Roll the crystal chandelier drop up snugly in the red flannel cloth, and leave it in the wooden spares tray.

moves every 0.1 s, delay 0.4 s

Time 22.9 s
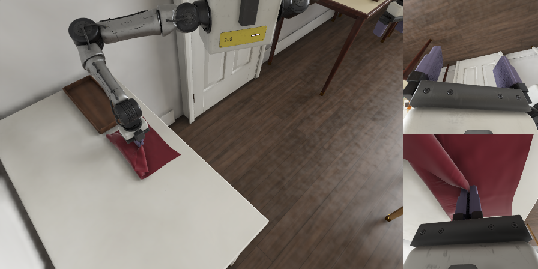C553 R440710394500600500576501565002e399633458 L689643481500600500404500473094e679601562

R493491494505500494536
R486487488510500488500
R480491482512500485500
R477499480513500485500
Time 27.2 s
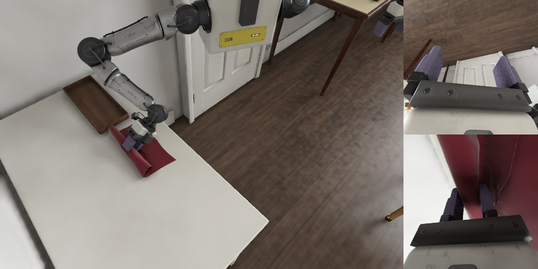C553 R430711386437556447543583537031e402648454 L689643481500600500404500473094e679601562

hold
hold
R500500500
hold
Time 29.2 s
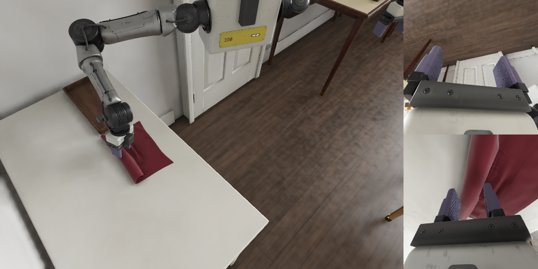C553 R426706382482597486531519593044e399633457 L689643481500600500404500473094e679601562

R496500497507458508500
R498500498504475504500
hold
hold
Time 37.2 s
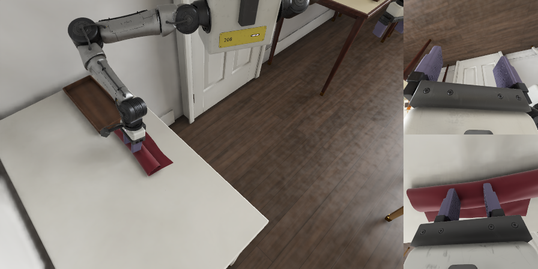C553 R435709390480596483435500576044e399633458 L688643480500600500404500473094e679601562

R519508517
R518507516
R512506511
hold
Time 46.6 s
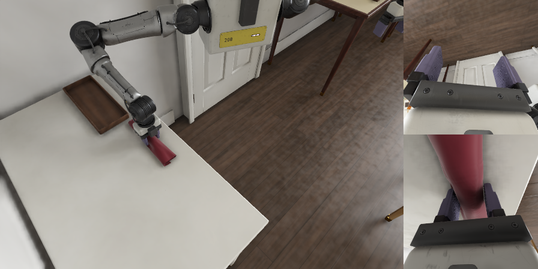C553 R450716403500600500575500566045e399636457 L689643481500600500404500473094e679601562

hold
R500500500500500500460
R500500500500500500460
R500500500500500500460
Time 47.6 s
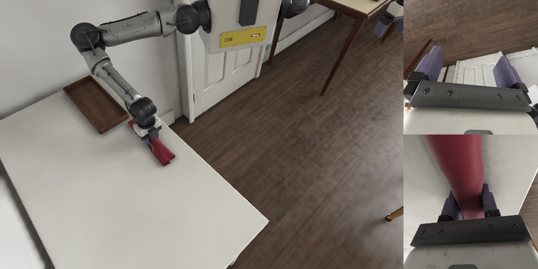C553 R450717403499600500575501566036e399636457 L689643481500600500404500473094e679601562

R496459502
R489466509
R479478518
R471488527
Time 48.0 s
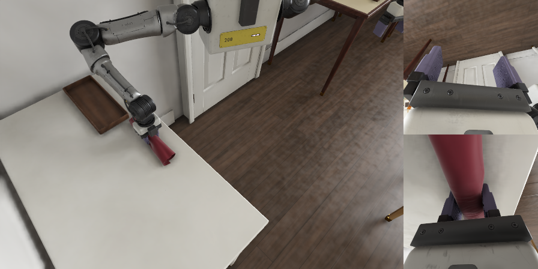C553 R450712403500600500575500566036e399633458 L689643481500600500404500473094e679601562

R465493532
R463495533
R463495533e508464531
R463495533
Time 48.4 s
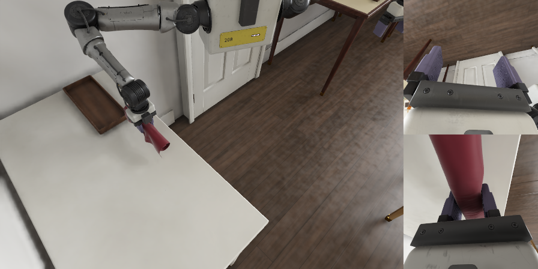C553 R445699407500600500575500566036e398618464 L689643481500600500404500473094e679601562

R463496534500499500500
R463497534
R463499533
R462501534
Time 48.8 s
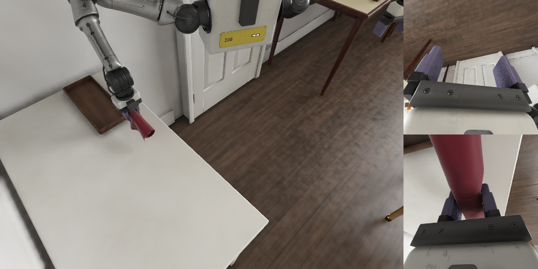C553 R430696421500600500575500566036e401598478 L689643481500600500404500473094e679601562

R462502534
R463502534
R463502533501499501500
R463502533
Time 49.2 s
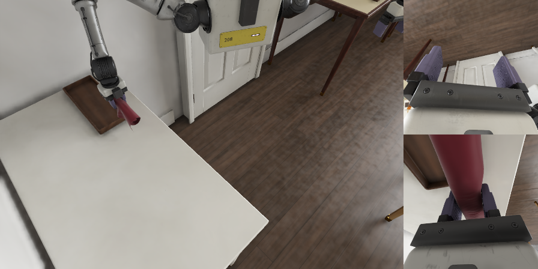C553 R413696436501600500574500567036e405588490 L689643481500600500404500473094e679601562

R463502533
R471501526
R487500513
hold
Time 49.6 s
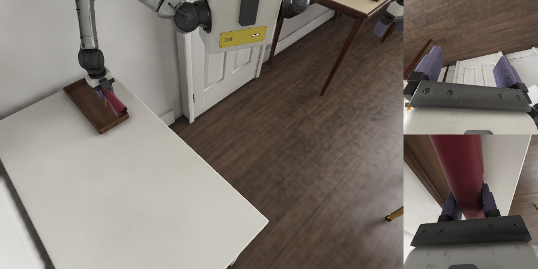C553 R397697451500600500574500567036e406586500 L689643481500600500404500473094e679601562

hold
R500499499
hold
hold
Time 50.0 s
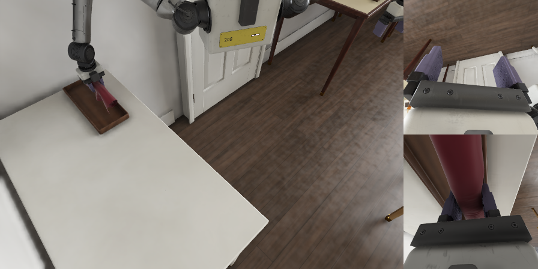C553 R385698462500600500574500567036e407588508 L689643481500600500404500473094e679601562

R499499499
hold
hold
hold
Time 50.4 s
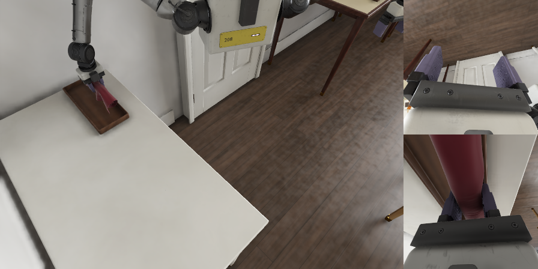C553 R385698462500600500574500567036e407588508 L689643481500600500404500473094e679601562

hold
hold
hold
R499514500
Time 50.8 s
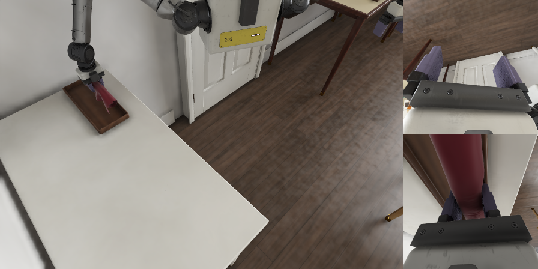C553 R385698462500600500574500567036e407588508 L689643481500600500404500473094e679601562

R497528498
R493528493
R488520488
R484514486
R483511485
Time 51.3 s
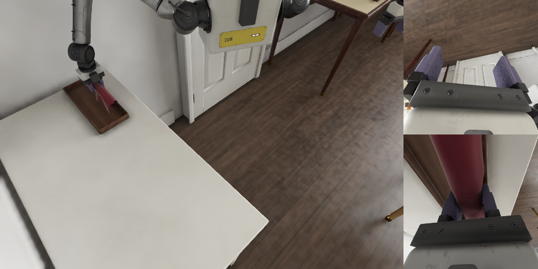C553 R385700462500600501574500567036e406589507 L689643481500600500404500473094e679601562

R487511489
R492511493
R496506497
hold
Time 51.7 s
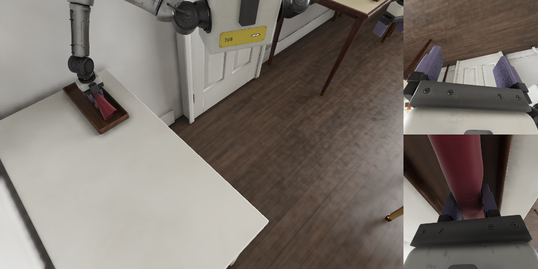C553 R380711457500600500574500567036e401598500 L689643481500600500404500473094e679601562

R499499500
hold
hold
hold
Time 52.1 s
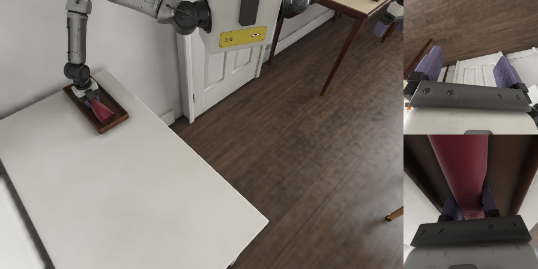C553 R376715454500600500574500567036e398603497 L689643481500600500404500473094e679601562

R500500500500500500518
hold
hold
hold
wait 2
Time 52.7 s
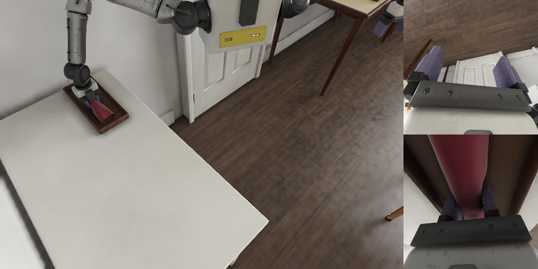C553 R376715454500600500574500567037e398603497 L689643481500600500404500473094e679601562

R500496500
R500484500
R500471500
R500461500
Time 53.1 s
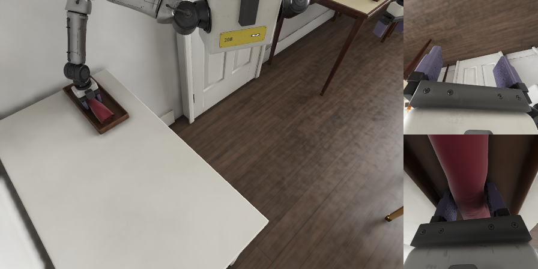C553 R376715454500600500574500567054e398603497 L689643481500600500404500473094e679601562

R500457500
R500454500
R500458500
R500476500
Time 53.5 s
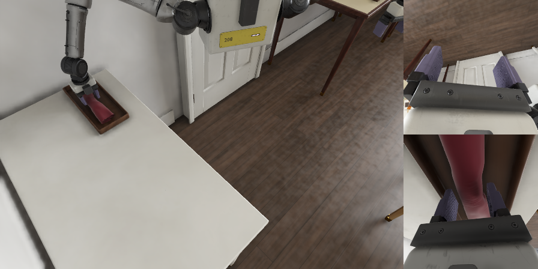C553 R376704454499600500574500567054e401597502 L689643481500600500404500473094e679601562

R500494500
hold
hold
hold
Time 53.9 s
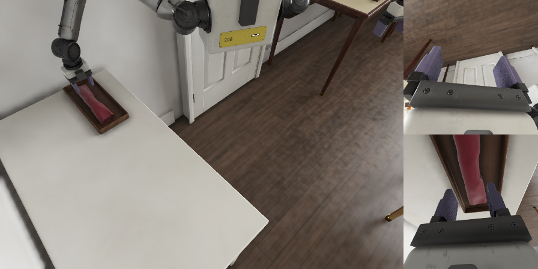C553 R376688454499600500574500567054e406590509 L689643481500600500404500473094e679601562

hold
hold
hold
hold
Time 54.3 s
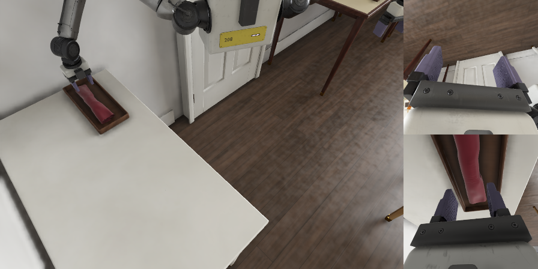C553 R376688454500600500574500567054e406589509 L689643481500600500404500473094e679601562

hold
hold
hold
hold
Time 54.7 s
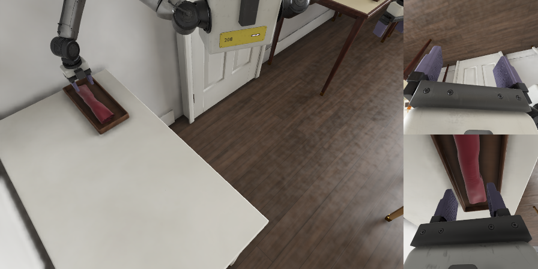C553 R376688454500600500574500567054e406589509 L689643481500600500404500473094e679601562

hold
hold
hold
hold
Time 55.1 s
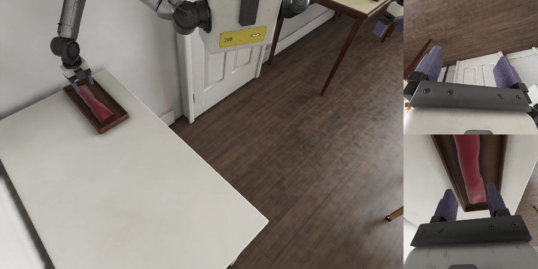C553 R376688454500600500574500567054e406589509 L689643481500600500404500473094e679601562

done
